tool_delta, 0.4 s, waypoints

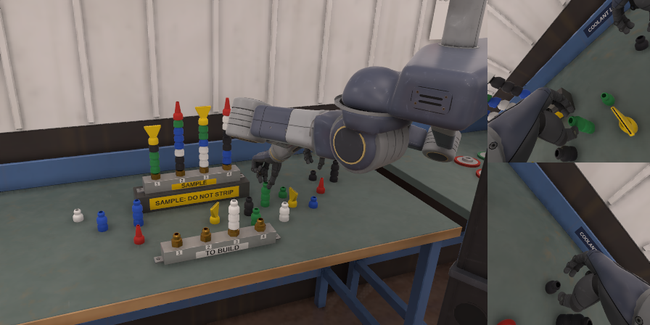R 278 638 1476, 4 99 13, -54 -8 84, 38, tips 15 20 124, 24 73 125, 7 74 125, -10 40 66, -21 39 60. L 88 619 1269, -13 99 4, 42 9 -90, 26, tips 15 -27 125, 24 -68 125, 6 -68 125, -10 -40 66, -22 -39 59. Base. Camera 1555, 1 40 92, 100 -2 0

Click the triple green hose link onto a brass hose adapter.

R500500499500500500499t500500500i500500500m500500500r500500500l500500500 L501500508500500500474t500492500i500508500m500509500r500500500l500500499 B500500500
